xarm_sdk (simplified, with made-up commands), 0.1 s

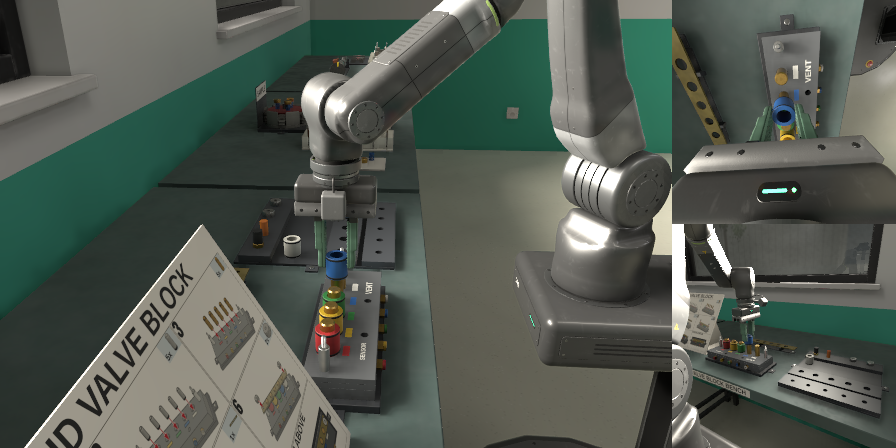R 487 148 936, 0 0 -100, -100 1 0, 31. Base. Camera 413 902 1316, 9 -91 -40, -100 -9 -1
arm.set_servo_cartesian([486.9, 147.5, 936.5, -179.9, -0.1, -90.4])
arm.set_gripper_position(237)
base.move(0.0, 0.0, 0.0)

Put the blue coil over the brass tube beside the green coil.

arm.set_servo_cartesian([486.7, 147.7, 918.9, -179.9, -0.1, -90.4])
arm.set_gripper_position(0)
